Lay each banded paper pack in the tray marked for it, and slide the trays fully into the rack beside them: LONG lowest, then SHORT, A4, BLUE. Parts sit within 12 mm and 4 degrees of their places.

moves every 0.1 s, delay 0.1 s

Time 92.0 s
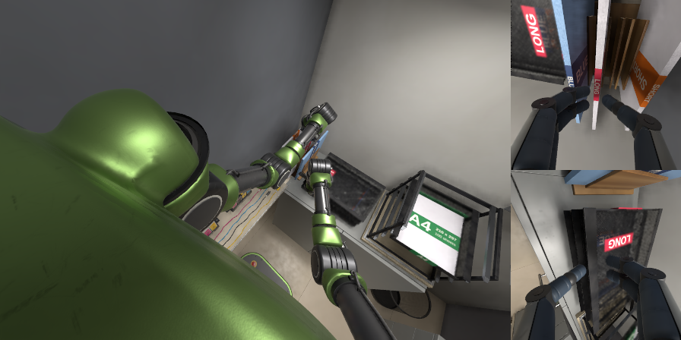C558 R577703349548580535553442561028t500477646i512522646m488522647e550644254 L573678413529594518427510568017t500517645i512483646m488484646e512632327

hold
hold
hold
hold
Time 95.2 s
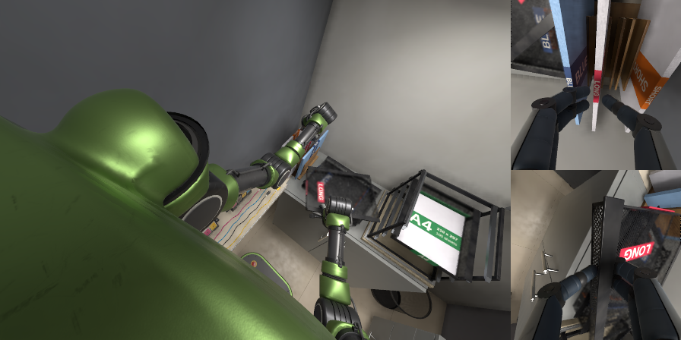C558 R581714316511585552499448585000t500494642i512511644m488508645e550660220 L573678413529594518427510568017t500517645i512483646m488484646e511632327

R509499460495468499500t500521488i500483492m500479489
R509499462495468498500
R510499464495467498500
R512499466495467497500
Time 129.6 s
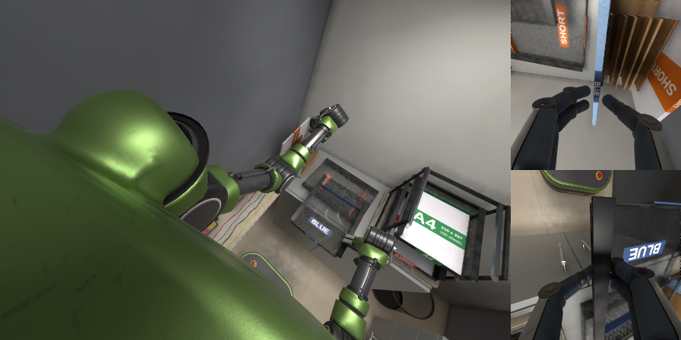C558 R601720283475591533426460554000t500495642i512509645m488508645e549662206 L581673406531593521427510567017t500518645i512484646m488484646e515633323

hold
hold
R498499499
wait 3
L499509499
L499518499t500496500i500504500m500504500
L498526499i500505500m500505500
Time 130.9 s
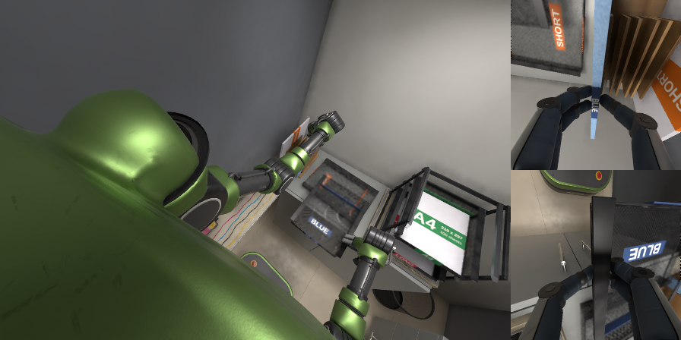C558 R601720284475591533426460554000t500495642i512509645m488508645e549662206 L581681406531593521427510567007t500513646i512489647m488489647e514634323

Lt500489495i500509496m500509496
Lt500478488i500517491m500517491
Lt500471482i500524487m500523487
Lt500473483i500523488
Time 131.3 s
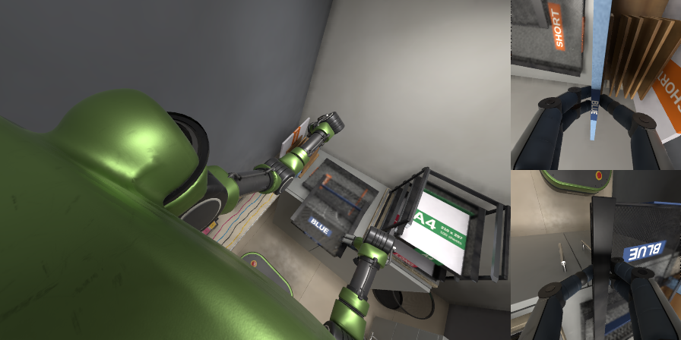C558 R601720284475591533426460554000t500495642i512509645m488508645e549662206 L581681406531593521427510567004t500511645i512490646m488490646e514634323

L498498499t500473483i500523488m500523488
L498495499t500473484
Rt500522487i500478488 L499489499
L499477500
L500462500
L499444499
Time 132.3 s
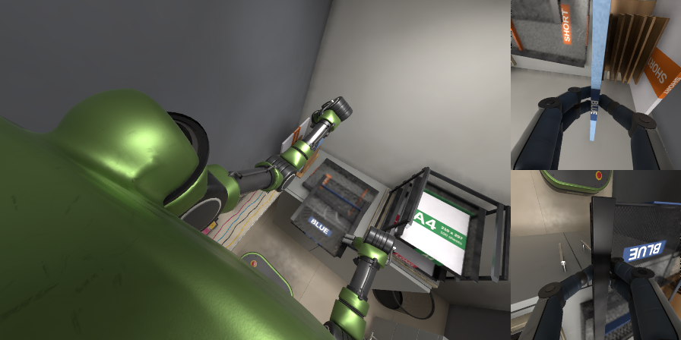C558 R601720283475591533426460554000t500495642i512509645m488508645e549662205 L581661406532593520427510567003t500510644i512490646m488490646e516631324

L496468486485503480500
L498493473482504476500
L500508458481505474500
L503515440483504476500
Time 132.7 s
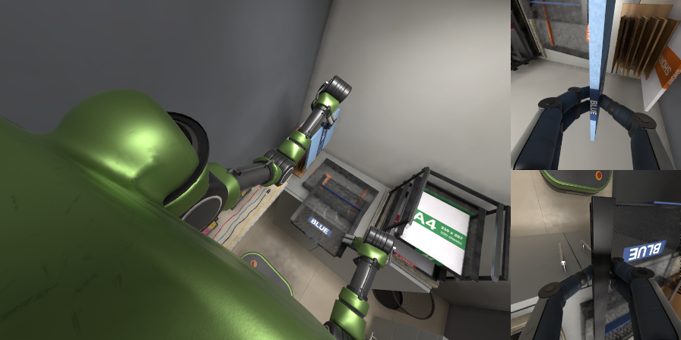C558 R601720283475591533426460554000t500495642i512509645m488508645e549662205 L581648402548587507432532566003t500510644i512490646m488489646e513630328

L505517425486504479500
L506517415489503483500t500475485i500524487m500525487
L506516410492503486500
L502515409493502488500
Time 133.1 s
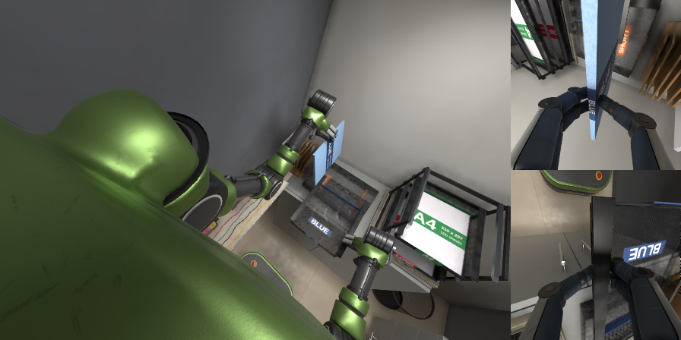C558 R601720283475591533426460554000t500495642i512509645m488508645e549662205 L583653382567574492445557562003t500510644i512489646m488489647e504643318

L498513409494502490500
L492511409495502491500
Rt500521488m500483492 L486509409496502492500
L481510413496502493500
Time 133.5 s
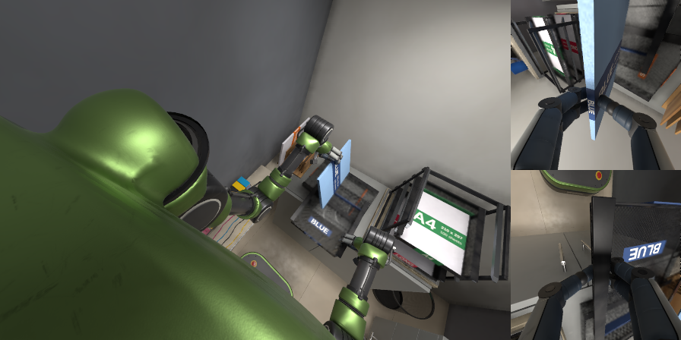C558 R601720284475591533426460554000t500495642i512509645m488508645e549662206 L583658354575565486453566559003t500509643i512489646m488488647e494654302

L479511419497502494500t500476487i500525487m500527486
L482515436
L486518454498501497500
L491514474
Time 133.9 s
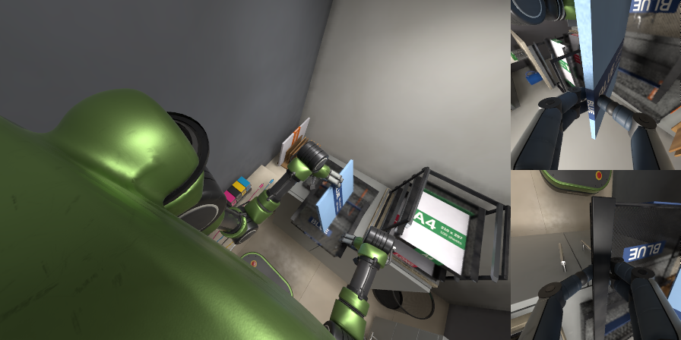C558 R601720284475591533426460554000t500494643i512509645m488508645e549662206 L578661329578560483458570557003t500509643i512489647m488488647e481661287

hold
Li500525486m500527484
L499500498
hold
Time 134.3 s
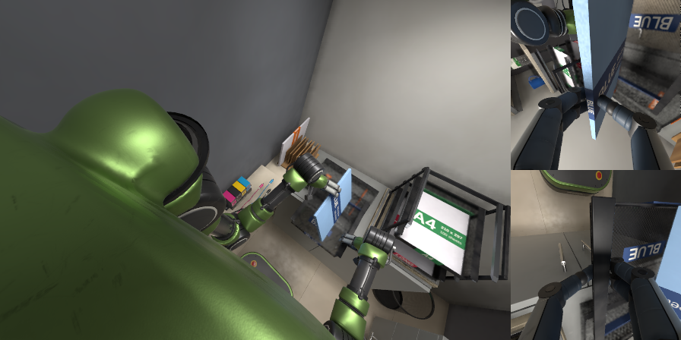C558 R601720284475591533426460554000t500494643i512509645m488508645e550662206 L576665322579559482459572557003t500509643i512489647m488488647e475662282

hold
hold
L507503495500499498500t500477488i500526486
L514507491
L515513490
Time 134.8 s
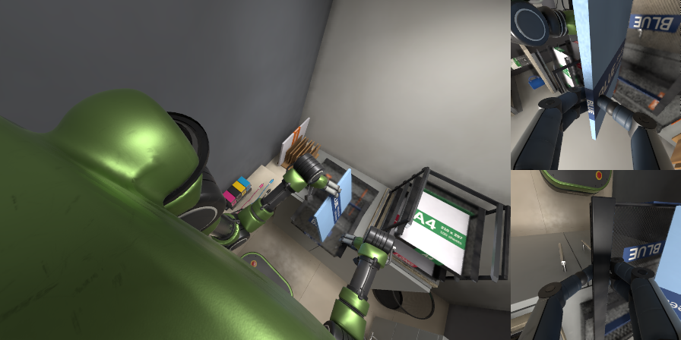C558 R601720284475591533426460554000t500494643i512509645m488508645e550662206 L577666322579558483460572557003t500509643i512489647m488488647e475662282

L511516492
L506518494
L502517495
L499513493
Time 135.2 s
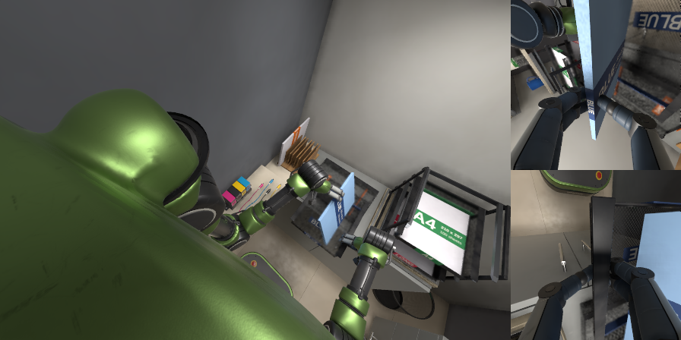C558 R601720284475591533426460554000t500494643i512509645m488508645e549662206 L581670320580558483460572557003t500509643i512489647m488488647e475662281

L497509492499499500500
L500508495497499501500
L504510501495499503500t500478488i500526485m500528483
L502517510493497505500
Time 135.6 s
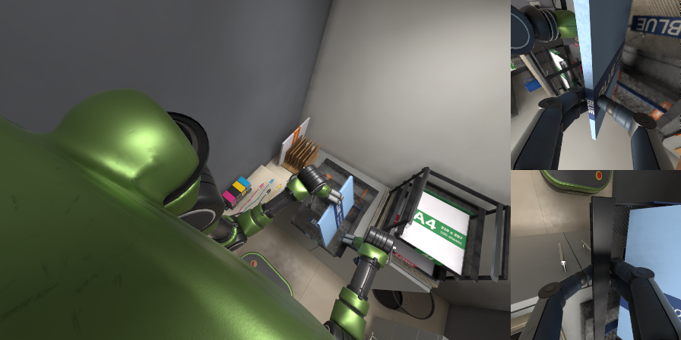C558 R601720284475591533426460554000t500494643i512509645m488508645e550662206 L581675318580558483459572556003t500509643i512489647m488488647e473662280

L497525518492495506500
L489531520491493505500
R499498499 L484535519490492504500
L483536514491492504500
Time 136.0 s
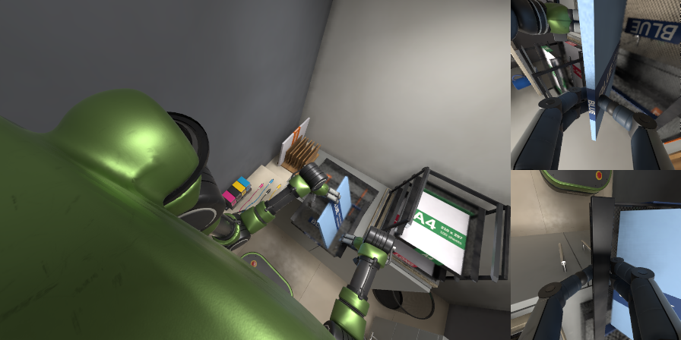C558 R601720284475591533426460554000t500494643i512509645m488508645e549662206 L581681322577561482453574548003t500510643i512490646m488489646e476662282

L486536511494493506500t500481492i500518491m500520490
L489534508503499509500t500493497i500506498m500506498
L492533506512505512500t500499499i500498501m500498501
L493531505516507513500t500500498i500496501m500496501
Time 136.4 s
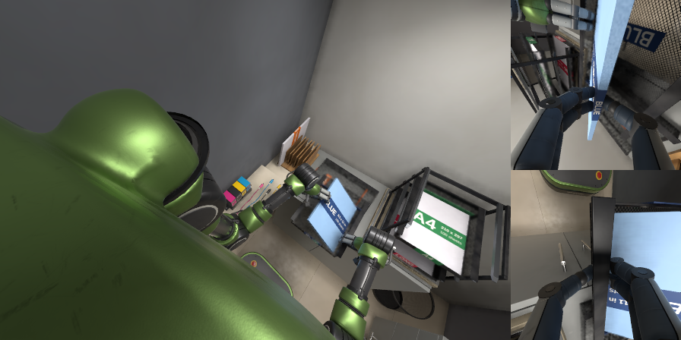C558 R601720284475591533426460554000t500494643i512509645m488508645e550662206 L577693326574564483445574540005t500513645i512492645m488492645e475662282

L493529505515505513500t500496498i500498501m500497501
L492527504513502512500t500497498i500499500m500497501
L493524504510501510500t500500499i500495500m500494501
L494522503508500508500t500507499i500489500m500489501
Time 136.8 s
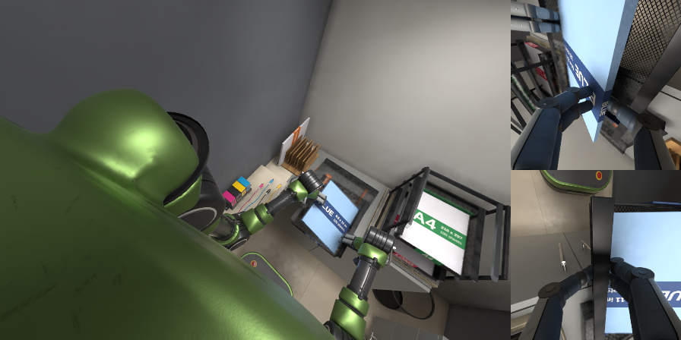C558 R601720284475591533426460554000t500494643i512509645m488508645e549662206 L574703328564576489439559553012t500517645i512487647m488489646e475662282

L494518503t500508499i500489499m500489500
L493511504t500508499i500490499
L492504505502500502500t500506500i500497500m500496500
L491498506i500501500
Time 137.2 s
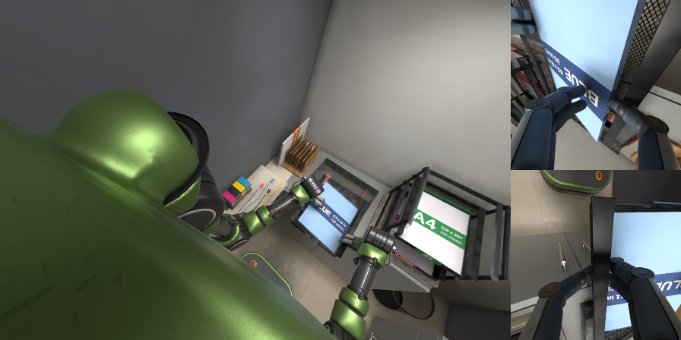C558 R601720284475591533426460554000t500494643i512509645m488508645e549662206 L573709330559581494436551557032t500526645i512476646m488479646e475662282

L490496508i500503501
L489497509
Ri500477487m500482490 L488498511t500505501i500502500m500501500
L491498512501502499500t500496500i500504499m500505499
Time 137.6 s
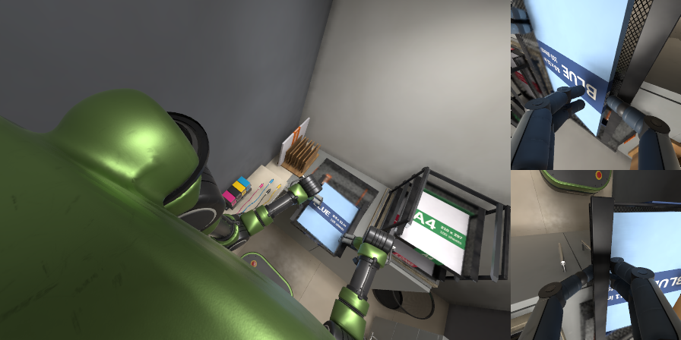C558 R601720284475591533426460554000t500495643i512509645m488509645e549662206 L570709333558581495435550558032t500526645i512477647m488477647e474662282

L495497515502505499500t500484495i500511496m500512496
L499501520504509498500t500475490i500518493m500520493
L501505525505512497500t500477490i500518493m500517493
L502508526505513497500t500510505i500492503m500491503
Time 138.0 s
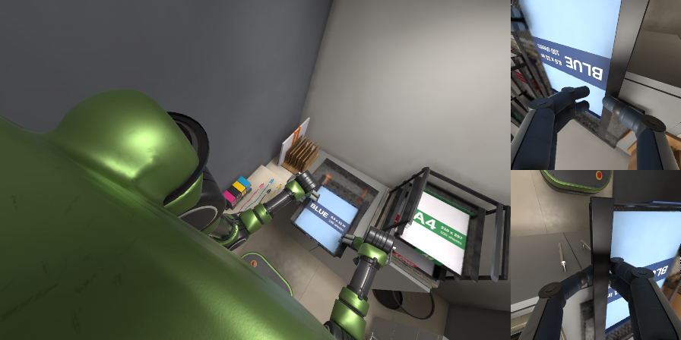C558 R601720284475591533426460554000t500495643i512509645m488508645e550662206 L569709337558581494438549561010t500514641i512486643m488487643e475662282

L501508524504511497500
L500505515503508498500
L499503508
hold
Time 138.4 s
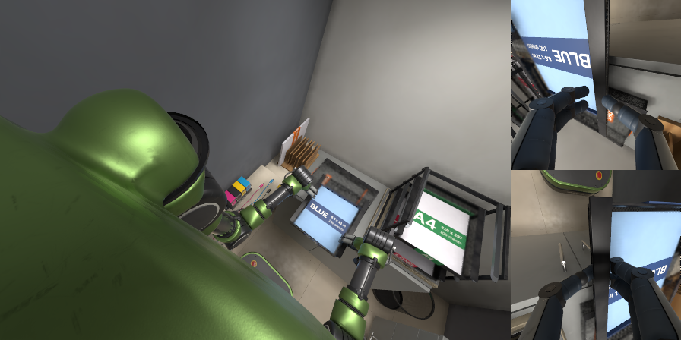C558 R601720284475591533426460554000t500495643i512509645m488508645e549662206 L569711344560579490448548570022t500520645i512480646m488481646e476662285

Lt500501500
hold
hold
L502506498500499501500
L504514497t500496500i500504500m500504500
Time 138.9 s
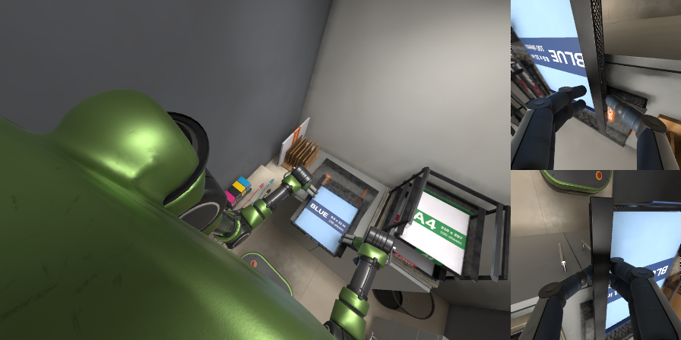C558 R601720284475591533426460554000t500495643i512509645m488508645e549662206 L569711345560579490449548572028t500523646i512478646m488479646e476662285

L506519497t500495500
L507520497t500495500i500505500m500505500
L505514498t500495500i500499500m500505500
Rt500520489 Lt500495500i500499500m500500501
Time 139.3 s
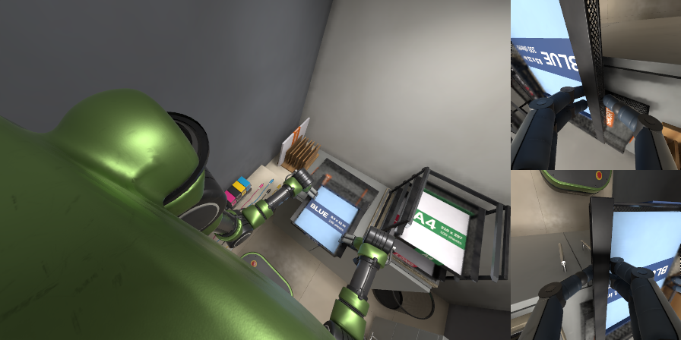C558 R601720284475591533426460554000t500495643i512509645m488508645e549662206 L571717344559580490448548571020t500519646i512481647m488482647e478661285

L501502499t500495500m500499500
Lt500495500
Lt500495500
Lt500495500
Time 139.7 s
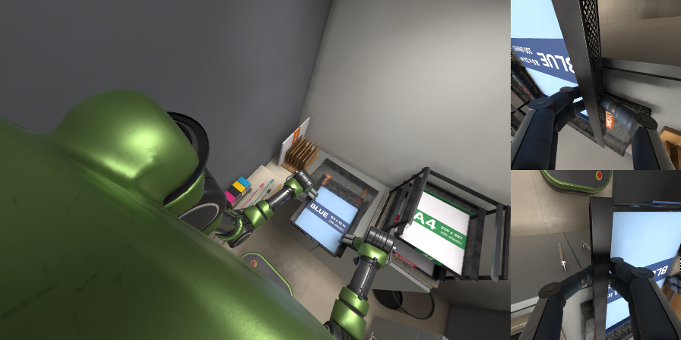C558 R601720284475591533426460554000t500495643i512509645m488508645e549662206 L572718344559580490448547571015t500513646i512479647m488482647e478661286

Lt500495500
Lt500499500i500501500m500501500
Lt500495498i500505499m500505499
Lt500495497
Lt500494497i500505499m500505499
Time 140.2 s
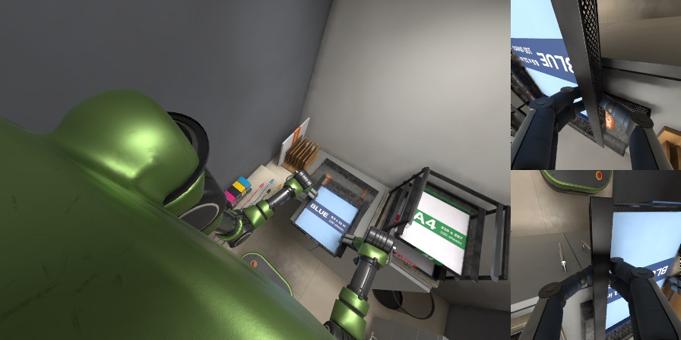C558 R601720284475591533426460554000t500495643i512509645m488508645e549662206 L572718344559580490448547571010t500509646i512481646m488484646e478661286

R499497499 L500498499t500494498i500504499m500504499
R499490499502502498500 L499491499501500497500t500494498m500504499
R497483497502504496500 L497484496502500495500t500493497i500503499m500505498
R488479484501502497500 L485481481501498496500t500492497i500503499m500506498
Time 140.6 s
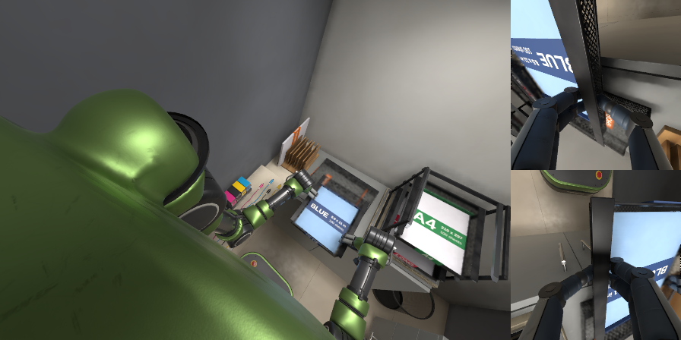C558 R601718283476591534426460555000t500494643i512509644m488508645e548662205 L572717344561579491449548571005t500508645i512486645m488484647e477661285

R478479468500499499500 L471481463500496498500t500492496i500503499m500508497
R471480452498496501500 L461483446498495501500t500491496i500504499m500509497
R470480443498495503500 L458484435497494502500
R473480437497494504500 L462483429496495502500t500490496i500504499m500510497
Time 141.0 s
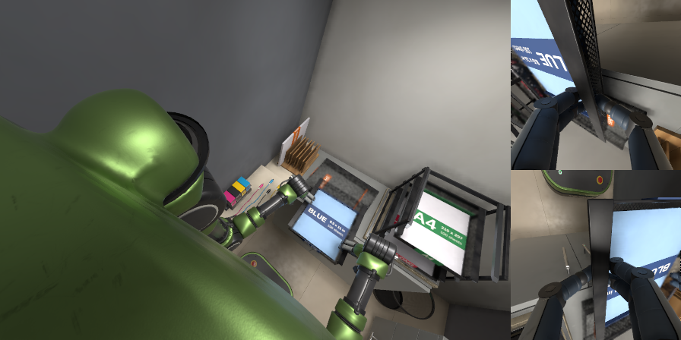C558 R595713274477592533425462555000t500494643i512509644m488508645e544663198 L564712333562578493446548569004t500507644i512487645m488485647e469663278

R479479434497494504500 L468482426496495503500
R488477431497495504500 L480480425496496503500t500488494i500505498m500511495
R499475429497496503500 L493477424496497502500
R514474430498498502500 L512475428t500487494i500505498m500512495
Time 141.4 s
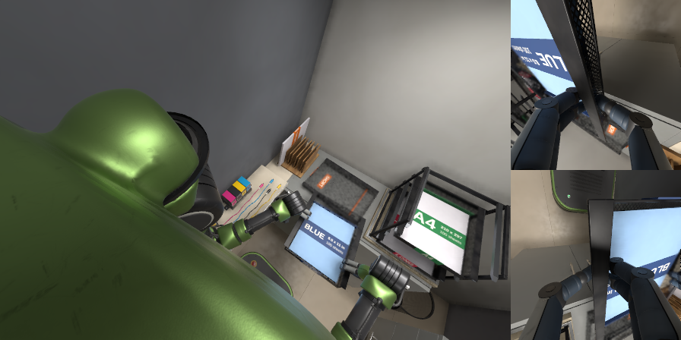C558 R590706254472592528424461552000t500494643i512509644m488508645e534662188 L555707312559580494441549564003t500507644i512488645m488486647e454662271

R528473433 L529473433498500501500
R540472438500501501500 L544472440499501500500t500486493i500507497m500513494
R548472442500502500500 L553471445499503499500
R552471446501503499500 L558470448t500485492i500508497m500515493
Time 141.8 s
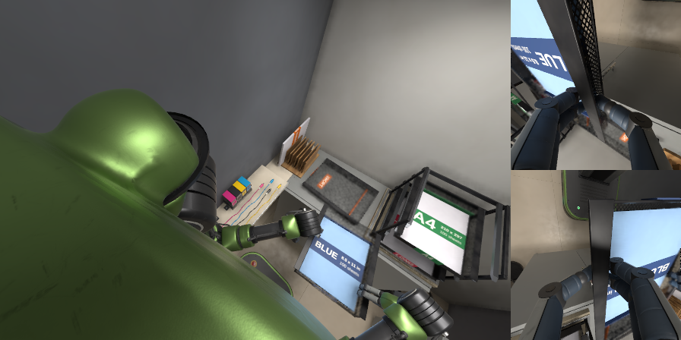C558 R598698234470592527424460552000t500494643i512509644m488508645e527661189 L564700291558581493440549563002t500506644i512488645m488486647e456662275

R553469448501503498500 L560468450500504498500
R553468449502503498500 L560465452501504497500t500483492i500509497m500516493
R552466450502503498500 L560463453502504497500
R552466451503503497500 L560462455502504496500t500482490i500509496m500517492
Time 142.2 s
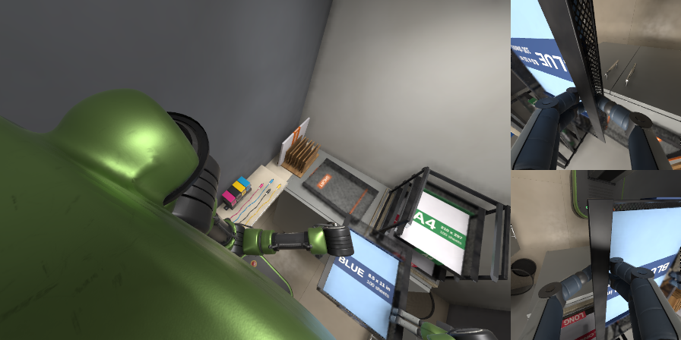C558 R614689218472592529426460554000t500494643i512508644m488508645e535662197 L581690276559581492442549566002t500506644i512489645m488486646e474662276

R551465453503503497500 L560461456502504496500
R551465454503503497500 L559460457502504496500t500481489i500510495m500518491
R550465456503503497500m500481489 L557460459503503496500
R543469462503502497500 L550464464502503496500t500480489i500512495m500519491
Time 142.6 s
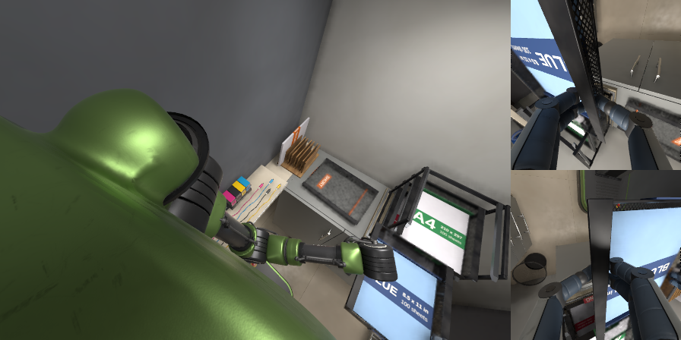C558 R631679204476592533426461555000t500494643i512508644m488508645e552662199 L600679263561579492446548569001t500506644i512489644m488486646e493658271

R534474470503502497500 L540471471502503496500
R521482481 L525480481t500479488i500513494m500521490
hold
Lt500478487i500514493m500522489
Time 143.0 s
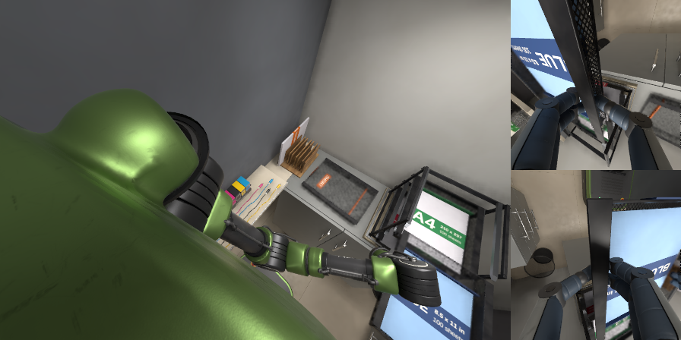C558 R641672195479591535426462556000t500494643i512508644m488508645e566660196 L611671255562578493449547572001t500506644i512489644m488486646e507652266

hold
R498498501 Lt500476486i500515493m500523488
hold
R499499501 L501498500t500476485i500516492
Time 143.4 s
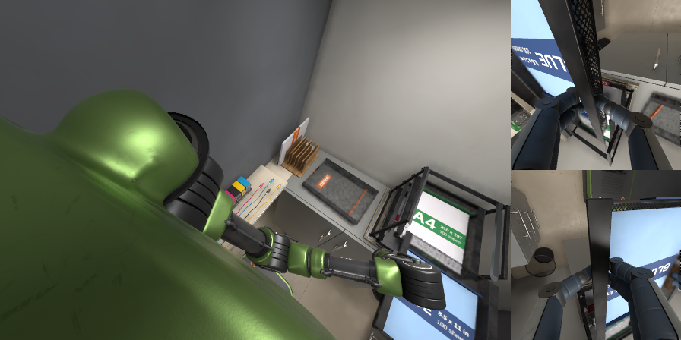C558 R642671194480591535426462556000t500494643i512508644m488508645e568659195 L612670254562578493449547572000t500505643i512489644m488487646e509651265

R502500506502500499500 L504498505500500498500
R505500512 L507498512501501497500
R510501519502500499500 L511499518
R514501523 L515500522
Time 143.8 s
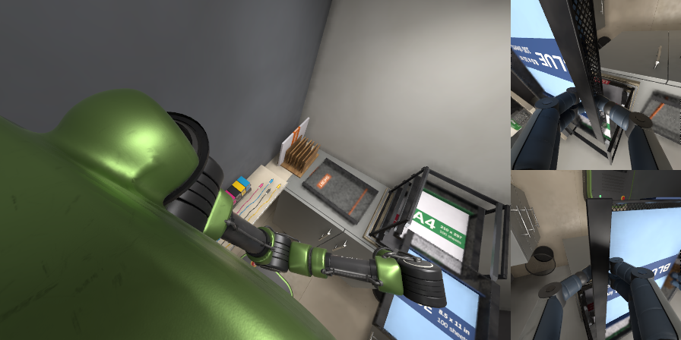C558 R643672196481591536426462556000t500494643i512508644m488508645e568659196 L614670256563577494450547572000t500505643i512489644m488487646e509651266

R517501524 L518501523
R519501526 L520501524t500476486m500524487
R522501529 L523501527
R525501533i500479489 L525500532
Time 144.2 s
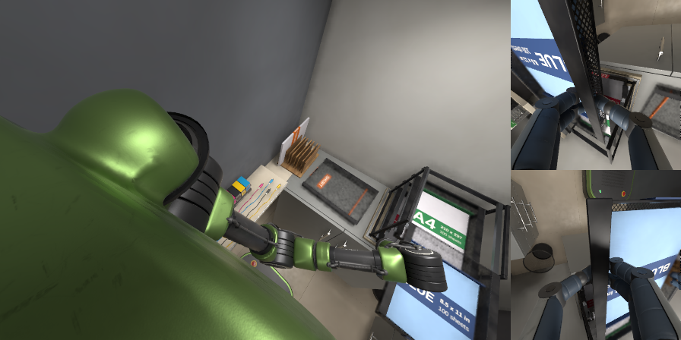C558 R649672202481591536426462556000t500494643i512508644m488508645e571658197 L620671263563577494450547573000t500505643i512489644m488487646e512649267

R528501537 L529500536
R530501540 L531500539499500498500t500482490i500513494m500519491
R528500538501500499500 L529500536t500494497i500504498m500507497
R524500533 L524500531t500501500i500499500m500499500
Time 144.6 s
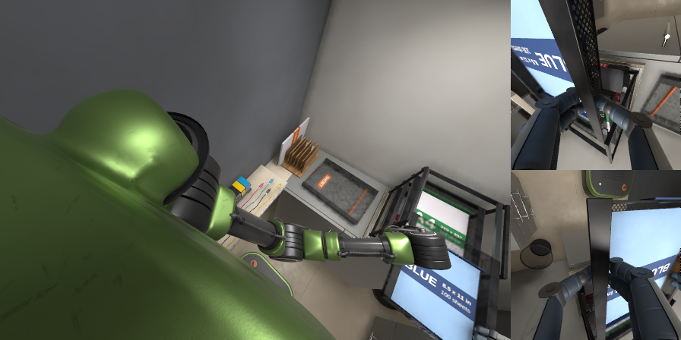C558 R658673213481591536426462556000t500494643i512508644m488508645e578656200 L629672273564577494450547573000t500505643i512489644m488487646e518646271

R515499522 L516499521t500502500i500498500m500498500
R507499512 L506497512t500502500i500496500m500497500
L496487506t500502499i500495500m500496500
R500498503 L486477506t500504500i500496501m500497500
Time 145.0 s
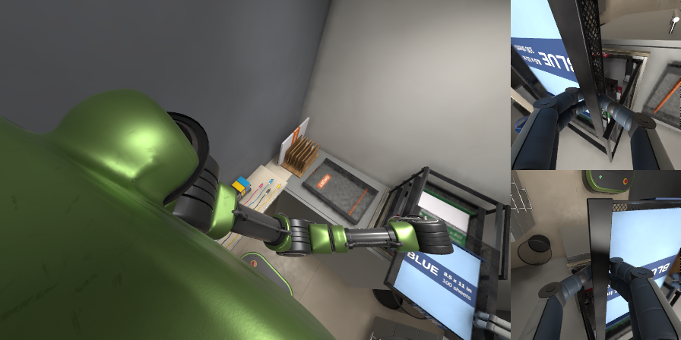C558 R663674219481591537426462556000t500494643i512509644m488508645e583654202 L634671279564576493451548573008t500511645i512487644m488484646e523642274

R507498510 L478471514501500501500t500505500i500498501m500499500
R515498519 L472470527501499502500m500502500
R523498528 L465477546502498503500i500506498
R527497535 L462486563502498504500i500503500
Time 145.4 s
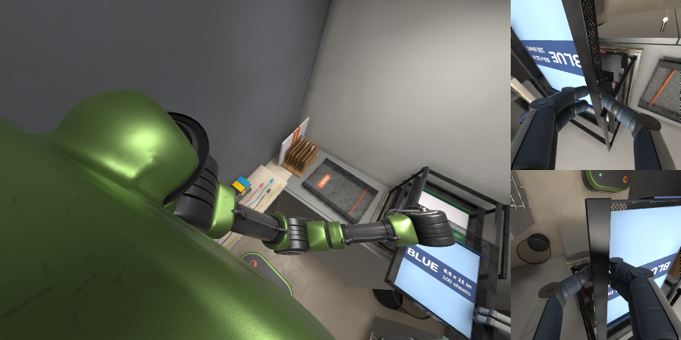C558 R666674223481591537426462556000t500494643i512508644m488508645e585653204 L629663284564577494450547573016t500516644i512483646m488483646e521644276

R530497537 L459493574503497505500t500501501
R530497538t500516492i500484492m500485492 L459495578503497506500i500500501
R528498535t500505498i500494498m500495498 L458496579504497506500t500501501
R523498529t500499500i500501500m500501500 L458496579504497506500m500499500
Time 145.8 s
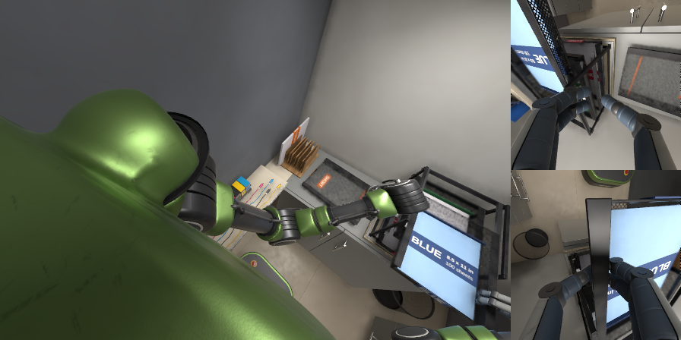C558 R676674234481591537426462555000t500494643i512509644m488509645e593648208 L617661306560580498446543573015t500517645i512484646m488484646e517647283

R516496520t500498500i500502500m500502500 L457496579504497506500t500501500
R509495510t500497500i500503500m500503500 L457496579503497506500
R503494503t500496500i500504500m500504500 L458496579503497506500
R501493500t500486501i500512501m500511500 L458496579504497506500
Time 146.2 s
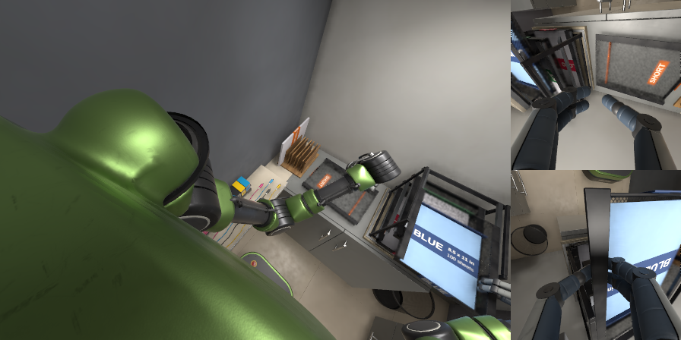C558 R682673240481591537426462555005t500490643i512512645m488512646e599643211 L603660334554584503441536572017t500518645i512484646m488483646e512648294

R500493499t500486501 L458496579504497506500
R499494498t500489501i500508501 L458496579504497506500i500499500
Rt500495501m500504501 L458496579504497506500
R498497499t500498501m500502501 L458496579504497506500
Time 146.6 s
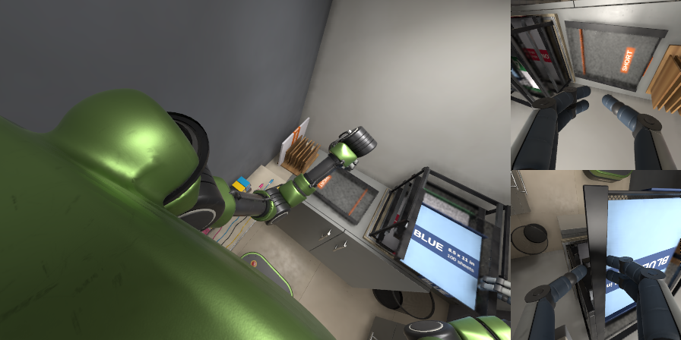C558 R682671240481591537426462555027t500478645i512522646m488521646e600643211 L592659356549587507437530572017t500518645i512484646m488483646e510647301

L458496580504497506500
L458496580504496506500
Ri500501500 L458496579504496506500
L457496579504497506500
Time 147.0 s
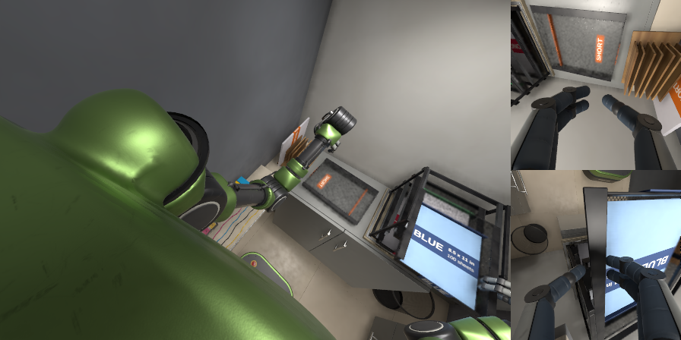C558 R682671239481591537426462555029t500476645i512522646m488523647e600643211 L580658381543589512433523571017t500518645i512483646m488483646e508644311

L457496579504497506500
L458496579504497506500
L459496578504497506500
L461496574504497505500
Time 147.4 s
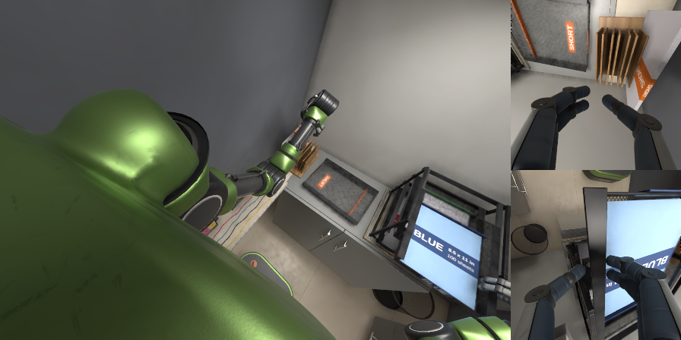C558 R682671239481591537426462555030t500476645i512523646m488523647e600643211 L567657405537592516430516569017t500518645i512483646m488483646e507639323

L466496562503497504500
L473497548503498503500
L482497530
L490498515
